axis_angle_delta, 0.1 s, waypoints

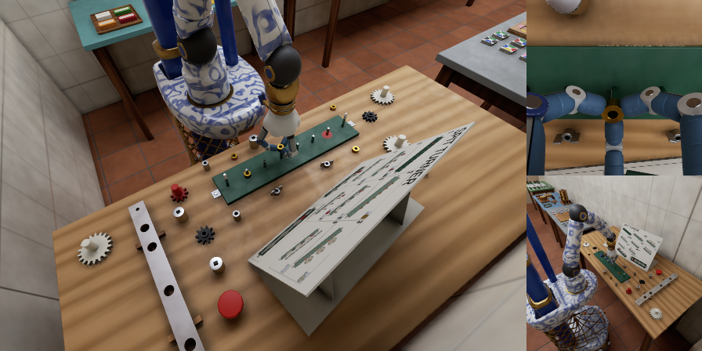R 410 52 890, 0 0 -100, 52 85 0, 15, tips 0 -17 132, 13 7 132, -12 7 132. Base. Camera 778 -216 1423, -50 28 -82, 54 84 -5

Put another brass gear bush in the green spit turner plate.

position: 0.0 0.0 0.0; rotation: 0.64 0.49 0.60 0.3; gripper: 0.1; thumb: 0.0 0.3 -0.2; index: -0.4 -0.3 -0.2; middle: 0.5 -0.3 -0.4
